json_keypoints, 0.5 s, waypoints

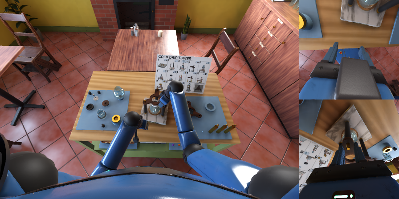R 546 -59 188, 16 21 -96, -79 62 0, 31. L 397 72 151, 24 -10 -97, -16 -98 6, 67. Base. Head 3 57. Camera 100 4 917, 54 3 -84, 5 -100 0
{"right": {"points": [526.3, -84.1, 304.0, 566.0, -75.0, 188.3, 525.8, -43.6, 188.2]}, "left": {"points": [368.0, 84.1, 267.2, 389.5, 29.3, 154.0, 403.6, 114.8, 148.6]}, "base": [0.0, 0.0, 0.000], "head": [0.051, 0.996]}

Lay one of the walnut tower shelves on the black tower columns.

{"right": {"points": [526.3, -84.0, 303.7, 571.7, -79.4, 188.1, 520.4, -39.3, 187.9]}, "left": {"points": [368.0, 84.0, 267.2, 389.5, 29.2, 154.0, 403.6, 114.7, 148.6]}, "base": [0.0, -0.1, 0.000], "head": [0.049, 0.996]}
